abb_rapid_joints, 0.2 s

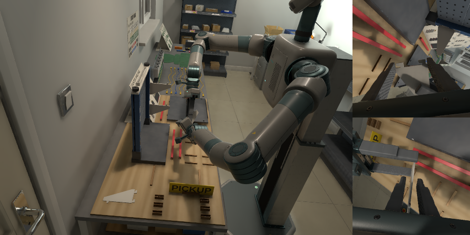R joints 83 35 -106 119 -103 44 69, 496 -6 189, 1 52 -85, 27 -82 -50, 25. L joints 63 48 -100 116 51 -12 -51, 526 31 155, 26 -83 -50, 61 -26 75, 73. Torso joints 779. Base. Camera 550 1064 861, 1 -85 -53, -100 -6 7
T_ROB_R: MoveAbsJ [83.4,35.4,-105.8,118.7,-102.8,44.1,69.5], vmax, fine, tool0;
T_ROB_R: g_MoveTo 25.4;
T_ROB_L: MoveAbsJ [62.6,48.5,-100.0,115.9,51.2,-11.9,-51.4], vmax, fine, tool0;
T_ROB_L: g_MoveTo 73.2;
Set_torso [779.1];
Set_base [0.0,0.0,0.0];

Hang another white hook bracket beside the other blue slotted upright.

T_ROB_R: MoveAbsJ [83.4,35.4,-105.7,118.7,-102.4,44.2,69.3], vmax, fine, tool0;
T_ROB_R: g_MoveTo 0.4;
T_ROB_L: MoveAbsJ [62.7,48.5,-100.2,115.8,51.4,-11.7,-51.4], vmax, fine, tool0;
T_ROB_L: g_MoveTo 63.3;
Set_base [0.1,0.0,0.0];
